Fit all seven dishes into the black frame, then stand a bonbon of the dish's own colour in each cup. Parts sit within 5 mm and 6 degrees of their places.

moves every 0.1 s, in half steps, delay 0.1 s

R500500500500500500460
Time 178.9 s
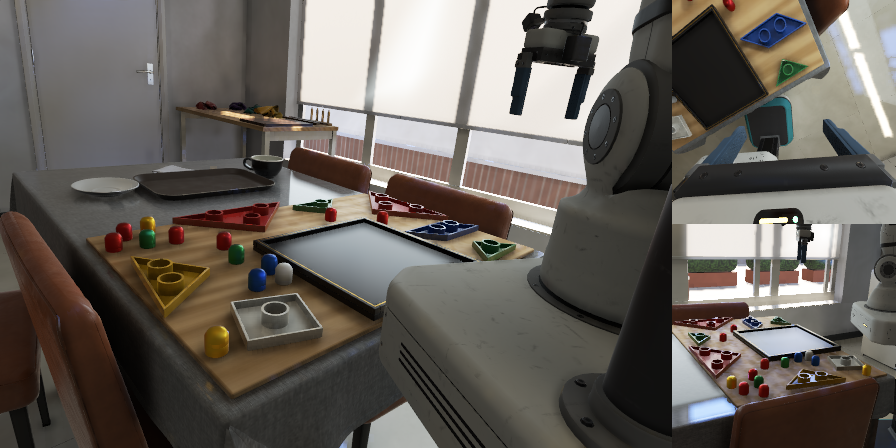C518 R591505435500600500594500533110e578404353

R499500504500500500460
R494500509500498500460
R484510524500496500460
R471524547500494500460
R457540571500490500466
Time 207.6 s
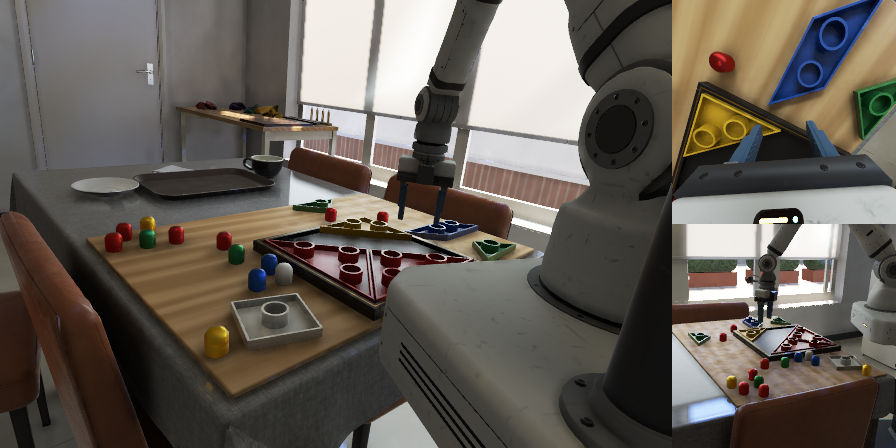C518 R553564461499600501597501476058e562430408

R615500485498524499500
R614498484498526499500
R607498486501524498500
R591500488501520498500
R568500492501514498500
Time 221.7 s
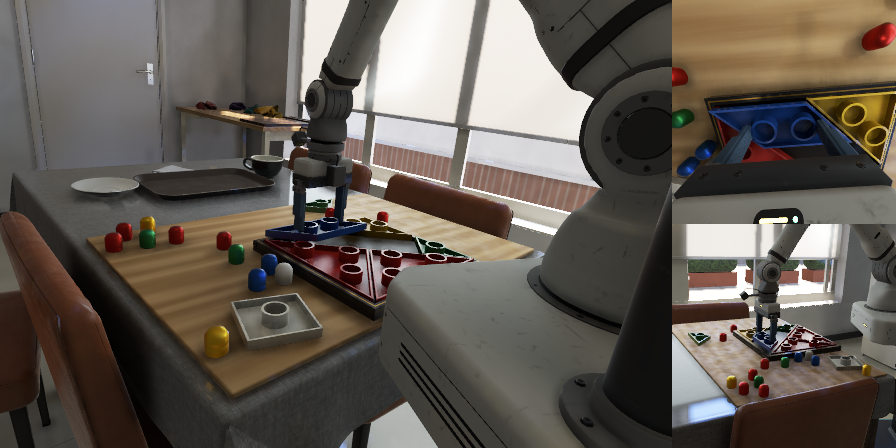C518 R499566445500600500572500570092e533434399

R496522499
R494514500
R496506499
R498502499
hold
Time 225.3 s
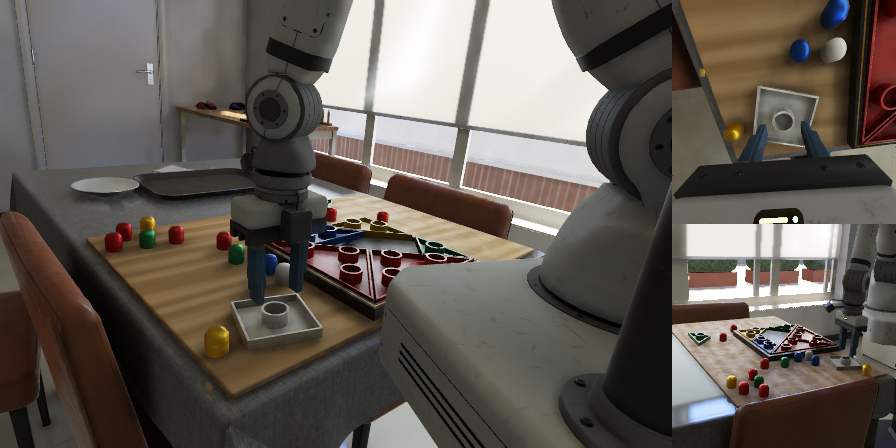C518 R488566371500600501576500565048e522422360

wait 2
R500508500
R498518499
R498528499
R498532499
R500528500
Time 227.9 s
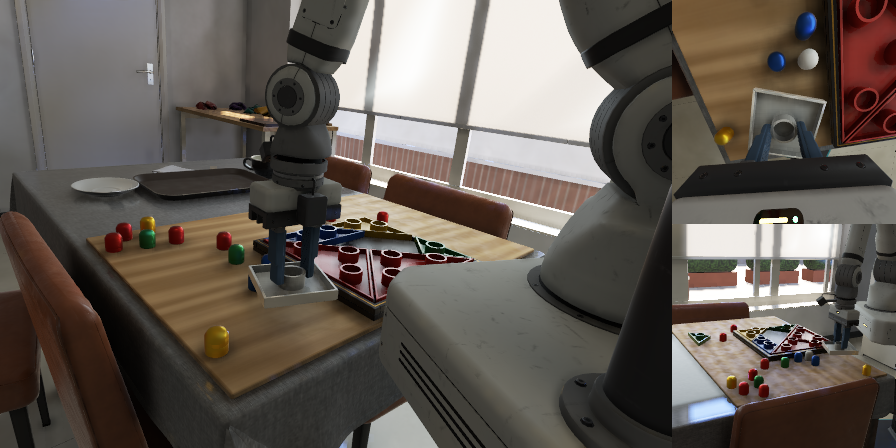C518 R494562380499600500579500561036e528419364

R564498600501518498500
R566500599501518498500
R566500601503518499500
R566500601503518499500
R564500600503518499500
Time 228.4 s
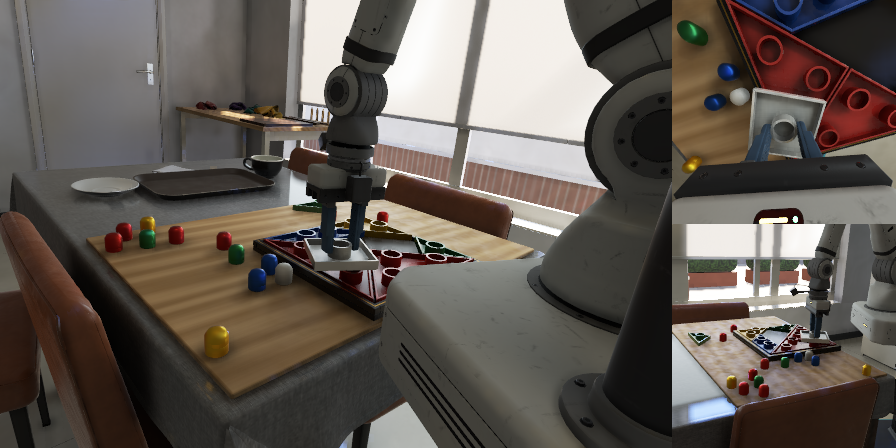C518 R510561405499600500588501548036e539418378

R564500600500518500500
R564500600500518500500
R564500600501518498500
R561502597501518498500
R553502583503516499500
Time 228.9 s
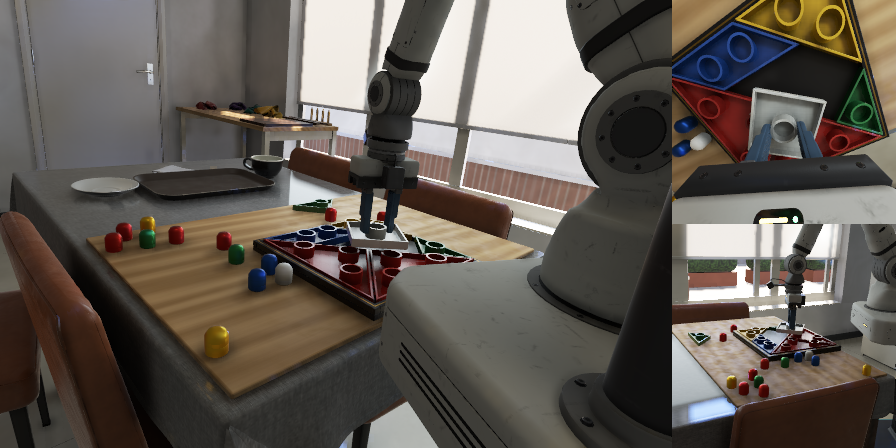C518 R527561430499600500594501533036e549421391

R541502566503512499500
R524510537
R510520517500502500500
R502526505
R499520502
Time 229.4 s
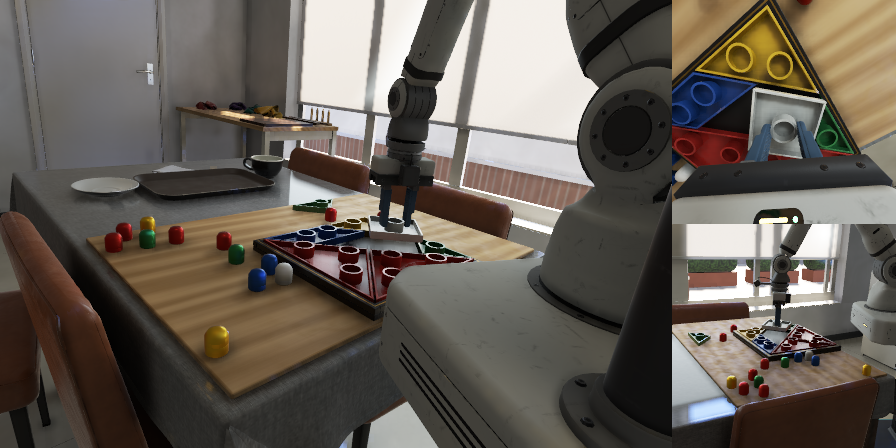C518 R536563444500600501597500525036e553425399

R500512500
hold
hold
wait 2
R501502498
R501508498
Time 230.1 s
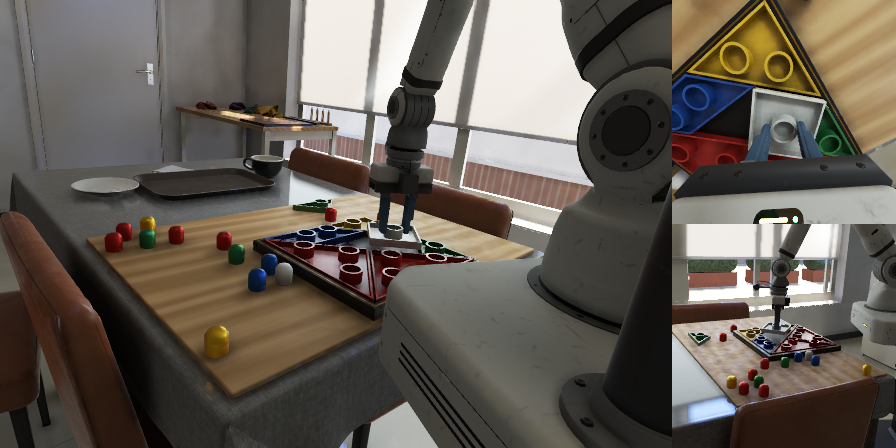C518 R536566444500600501597500525036e553427401

R501516498
R500522500
R502522501
R504516500
hold
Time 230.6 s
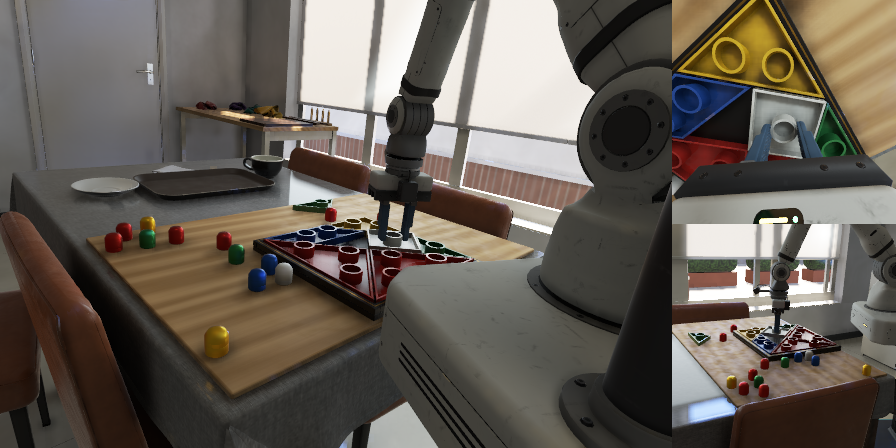C518 R536570444500600501597500525036e552429404

hold
R500500500
hold
R500500500500502500510
R500500500500502500508
hold
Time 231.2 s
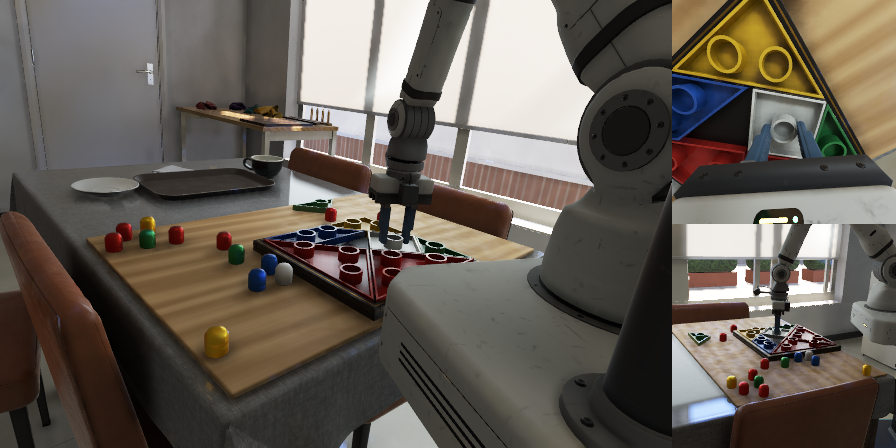C518 R536571444500600501597500524036e552430405

hold
R500498500
R500486500
R499474502
R495466507
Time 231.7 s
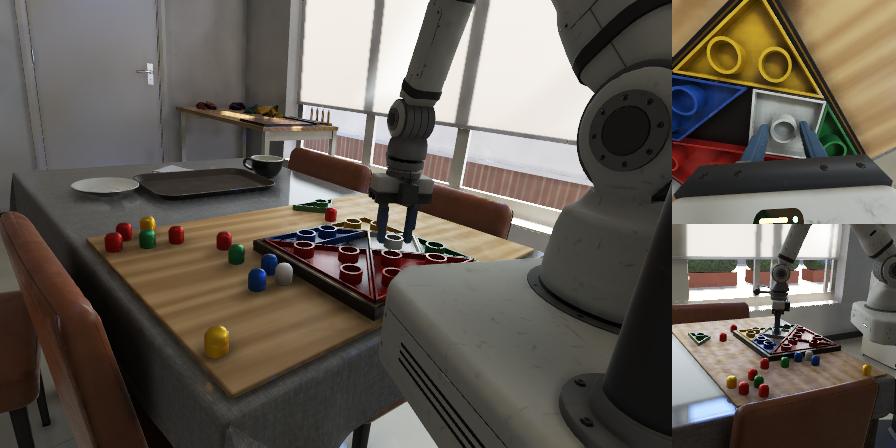C518 R536570444500600501597500524044e552429404

R488468519500500500504
R475480542
R462492564
R450500583
R444500594
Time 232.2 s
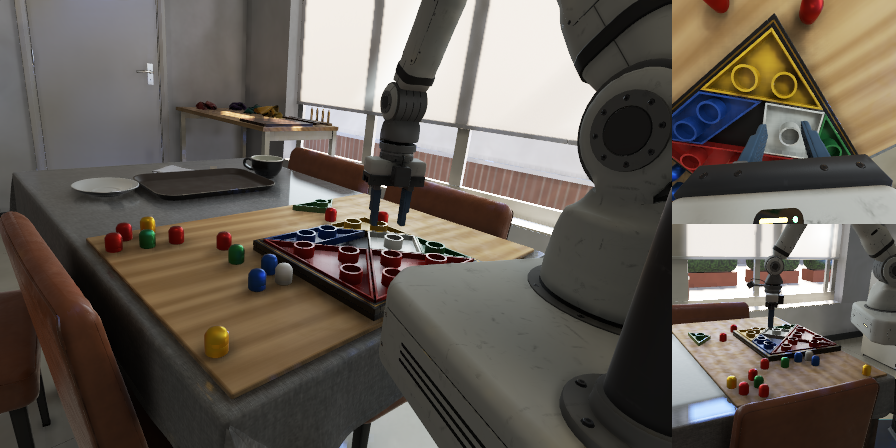C518 R532564452500600501597500524048e551429404

R440500597
R440500597
R440500597
R443500596
R443500596
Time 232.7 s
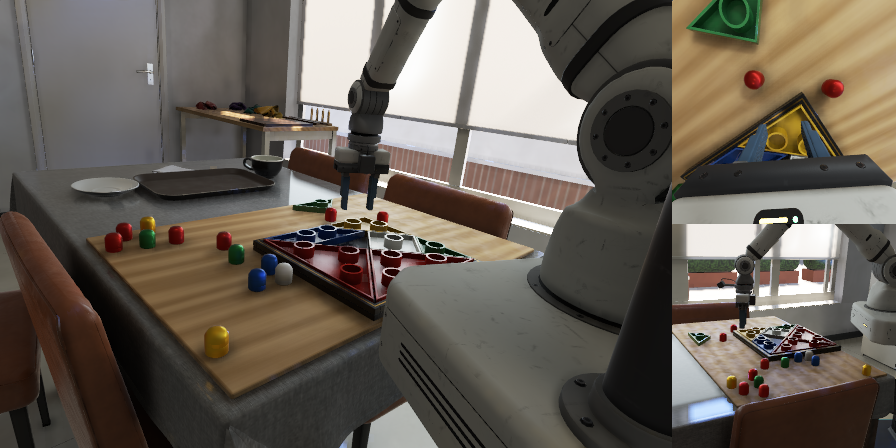C518 R517564476500600500597500524048e544442414

R441500595
R441500595
R445500590
R455500575
R467500556
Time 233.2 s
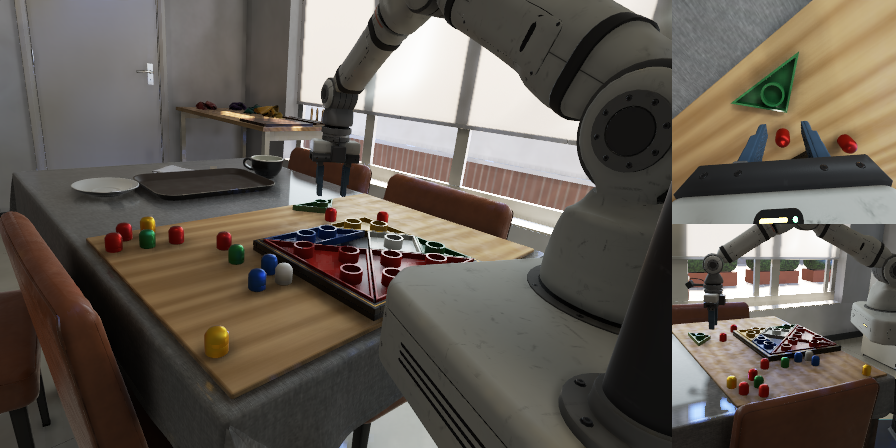C518 R502564500500600500597500524048e537463425

R481498533
R492500514
R499504504
R500510500
hold
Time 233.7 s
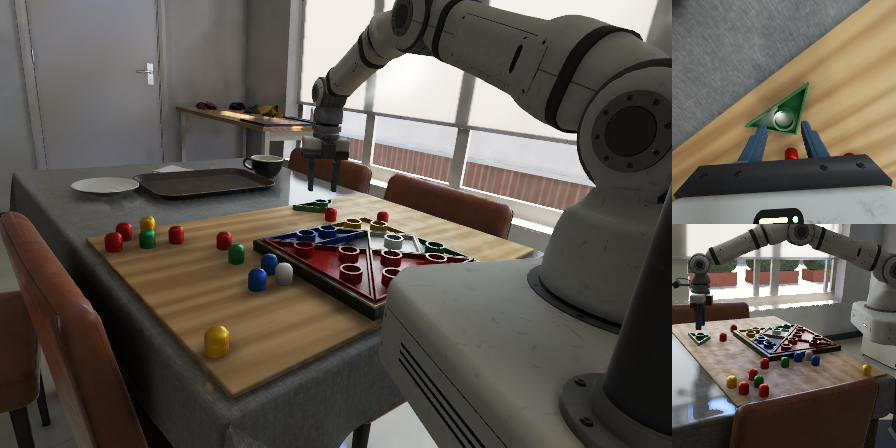C518 R498564508500600501597500524048e535474428

hold
hold
hold
hold
R501508498
R499516497
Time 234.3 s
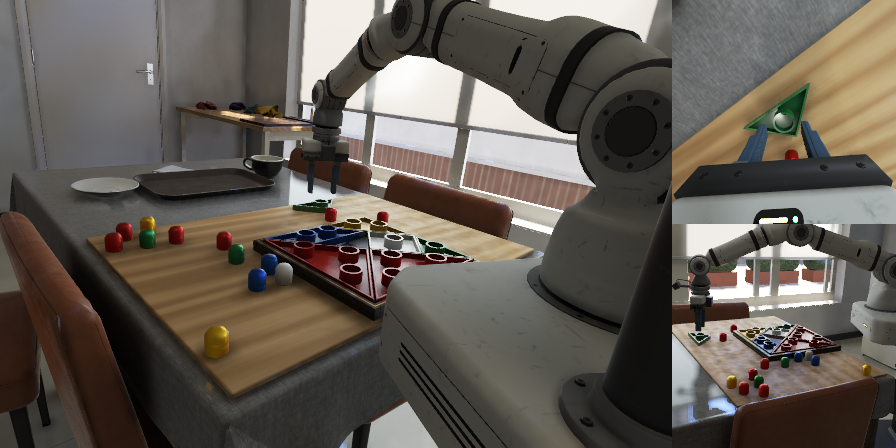C518 R498565508500600501597500524048e535475429

R499526497
R501528498
R501524498
R500516500
R500508500
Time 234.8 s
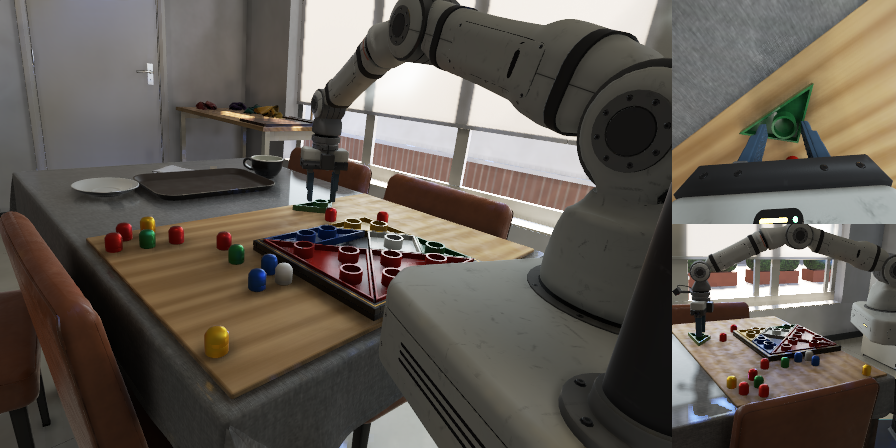C518 R498571508500600501597500524048e535478429

hold
hold
R500498500500500500477
hold
hold
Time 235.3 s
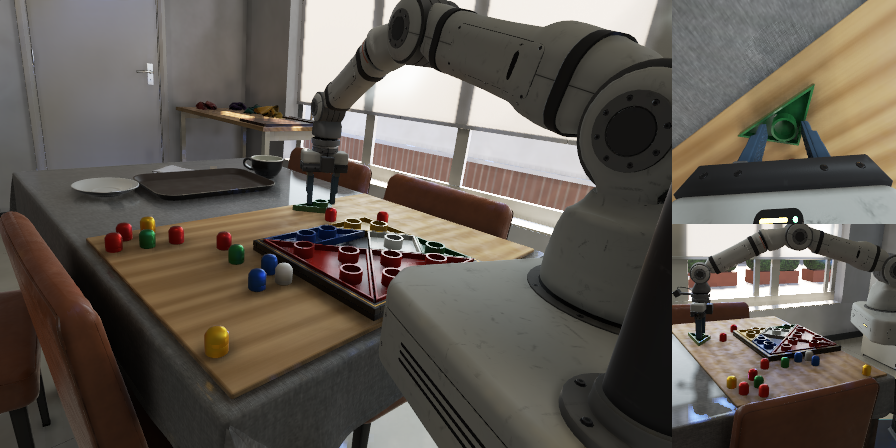C518 R498572508500600501597500524048e535478429

hold
hold
hold
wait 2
R501486496
R504470491
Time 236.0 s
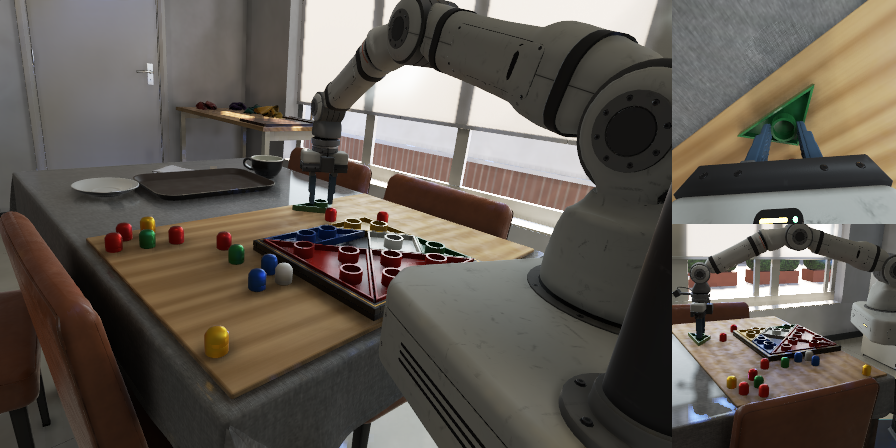C518 R498572508500600501597500524036e535478429

R507446472
R513436449
R520446422
R527470403
R530490391
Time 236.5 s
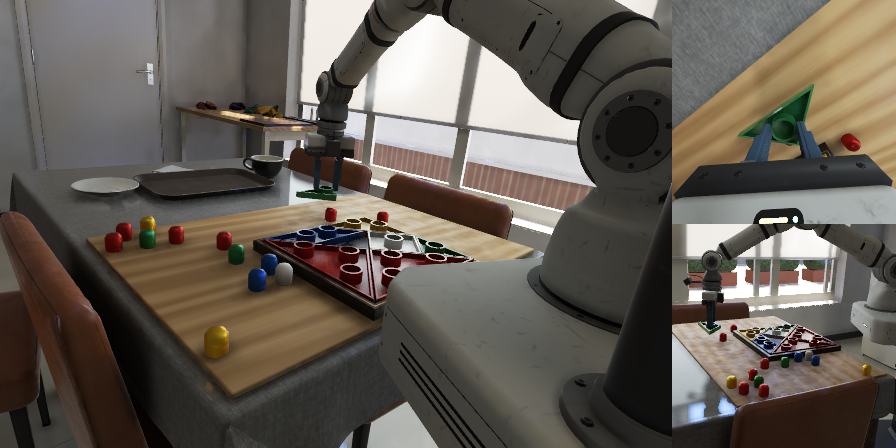C518 R501560496499600501597500524036e537460423

R531498390
R529500387
R531500390
R531498390
R531498390
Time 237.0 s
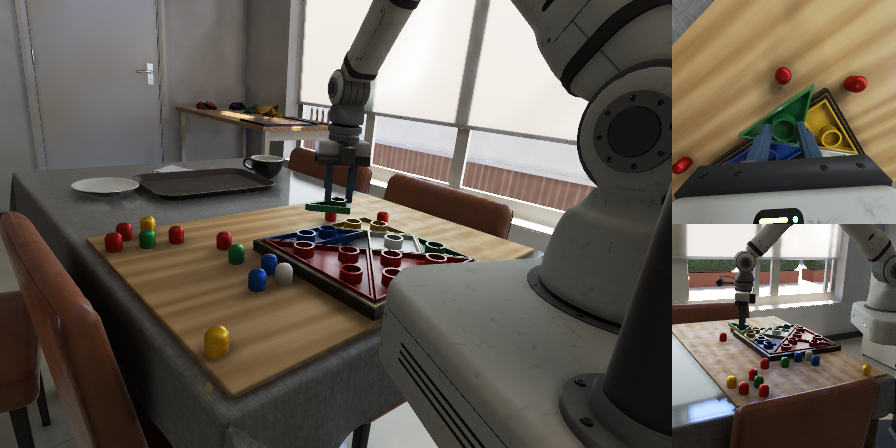C518 R509560465499600501597500524036e541436407

R530500391
R528500397
R523500414
R517500436
R512510464
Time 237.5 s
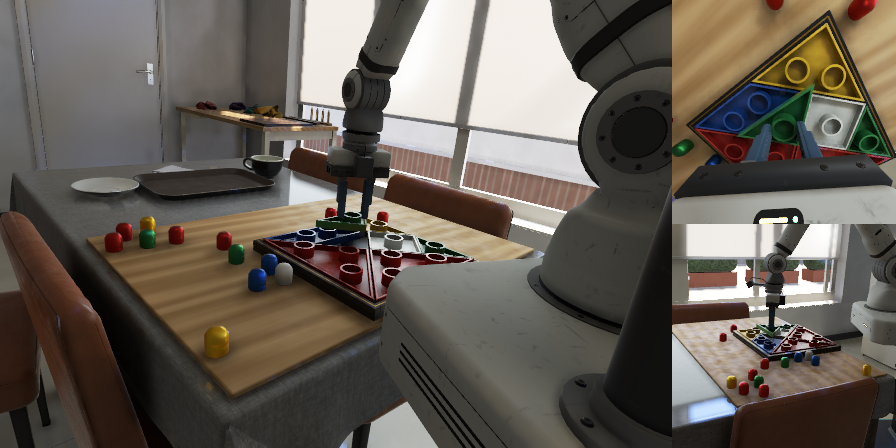C518 R515560443499600501597500524036e543427397

R505518483
R501524496
R500520500
R500510500500498500500
hold
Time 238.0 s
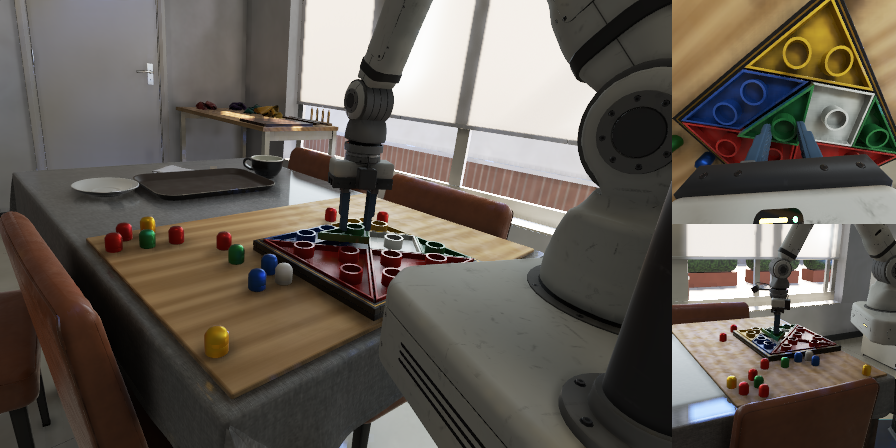C518 R516565440500600501597500524036e542427397

hold
R500500500
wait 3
R500502500
R500508500
R500516500
R500522500
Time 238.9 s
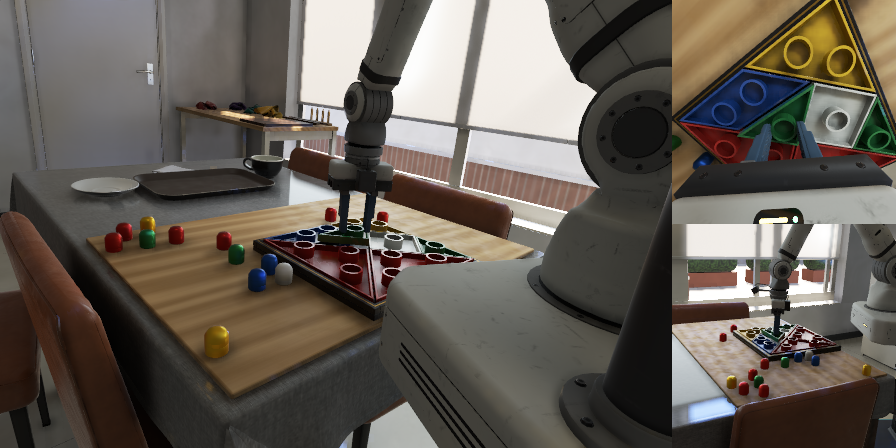C518 R516566440500600501597500525036e542428398

R500520500
R500516500
hold
hold
hold
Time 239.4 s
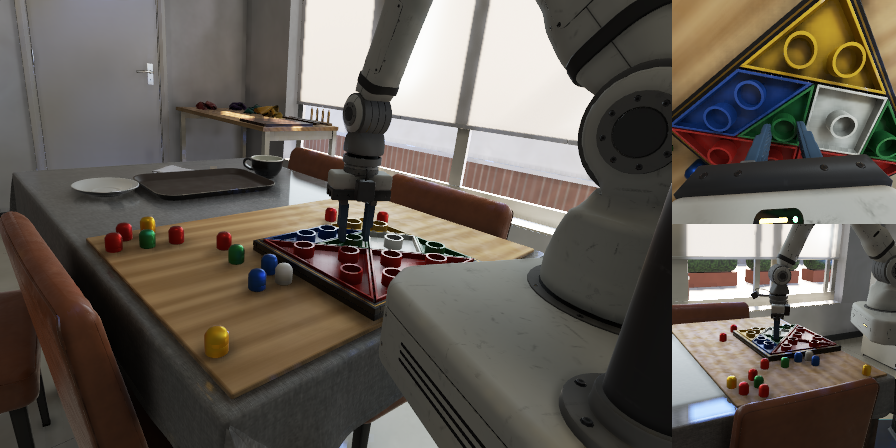C518 R516570440500600501597500525036e540431400

R500502500500500500510
R500502500500500500508
hold
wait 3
R501490498
R501478498
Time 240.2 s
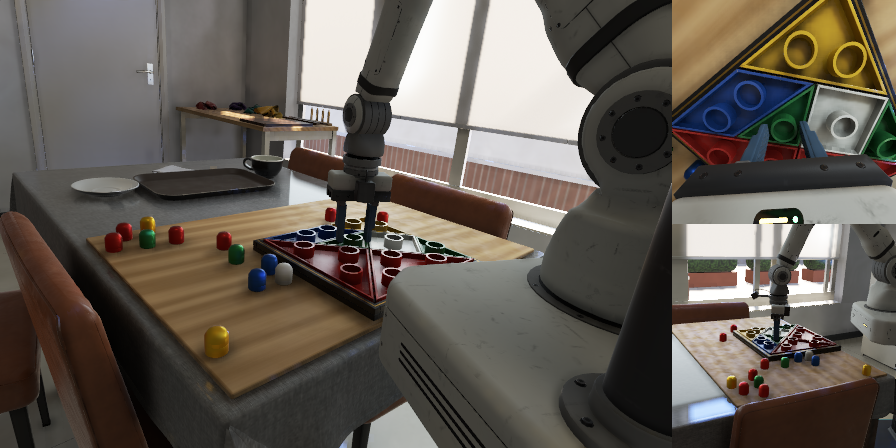C518 R516570440500600501597500525044e540431401

R494468498500500500495
R482470497500502500500
R457480496500504500500
R428490491500506500500
R402498487500508500500
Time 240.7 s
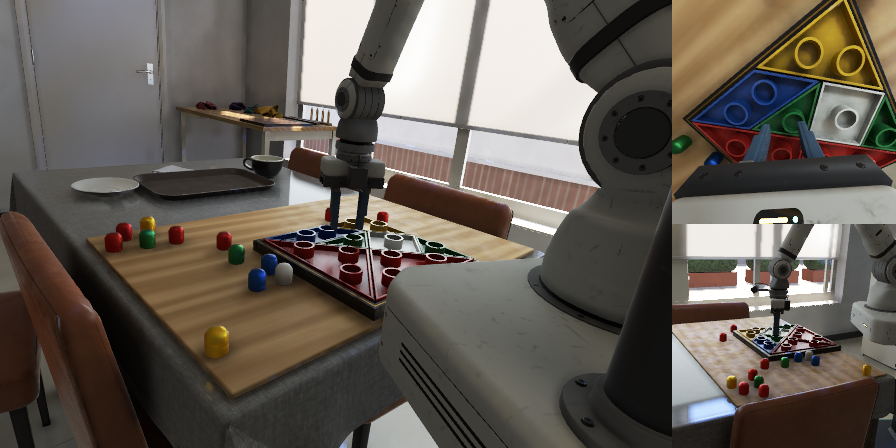C518 R510564439500600501597500523039e540428396

R388500484500508500500
R382500484500510500500
R382500484500510500500
R382500484500510500500
R382500484499508502500
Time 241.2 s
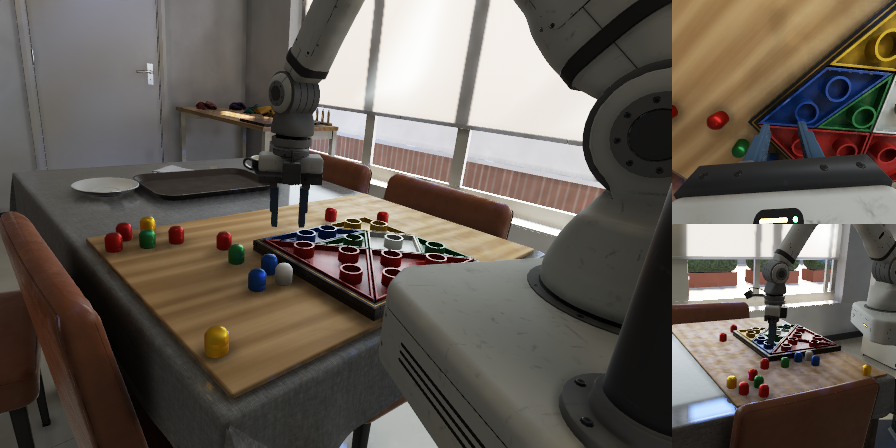C518 R482564435500600501599499515039e526434393

R381500485501510503500
R381500485501510503500
R380500483500510500500
R380500483500508500500
R382502484500508500500
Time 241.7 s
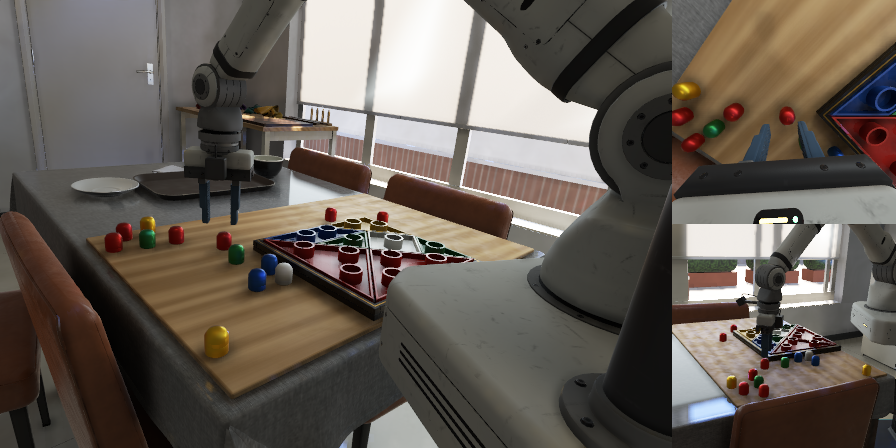C518 R451564431501600501600499506039e511445389

R384500484499510502500
R394500484499510502500
R413500487501508503500
R439502491
R467500496
